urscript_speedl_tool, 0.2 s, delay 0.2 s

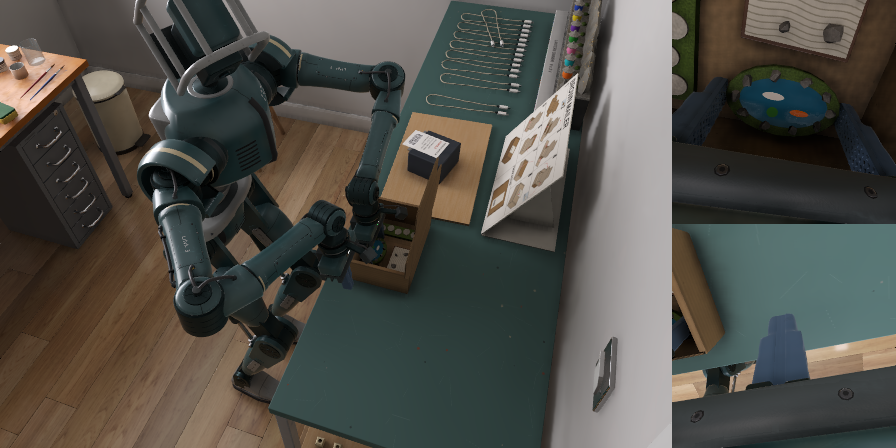R -26 1067 760, 17 98 -6, -34 0 -94, 0. L 42 1188 952, 13 99 -5, -35 0 -94, 91. Base. Camera 1220, -4 75 66, 100 5 0

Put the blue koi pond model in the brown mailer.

speedl(in_tool([0.000, 0.000, 0.000, 0.00, 0.00, 0.00]), a=5) # right
rq_move(254) # right
speedl(in_tool([0.000, -0.002, 0.016, 0.00, 0.00, 0.00]), a=5) # left
rq_move(21) # left
set_base([0.000, 0.000, 0.00])
